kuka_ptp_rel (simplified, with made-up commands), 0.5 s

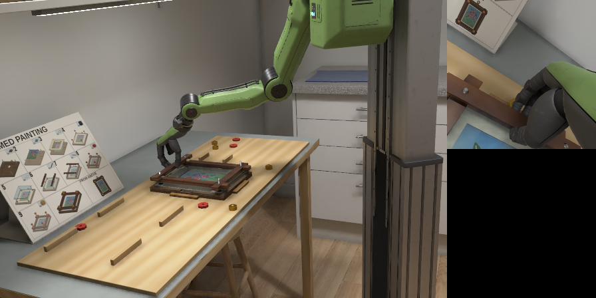R joints 12 20 72 -59 39, 522 -368 71, -6 5 -100, 78 -62 -8, 19, tips 13 27 124, 24 61 125, 6 62 125, -10 43 56. Torso joints 887. Base. Camera 605 1339 648, -15 -94 -30, -98 18 -7

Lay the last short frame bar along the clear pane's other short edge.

PTP_REL {A1 1.25, A2 -0.55, A3 -3.46, A4 0.91, A5 -0.86}
GRIP(4.3)
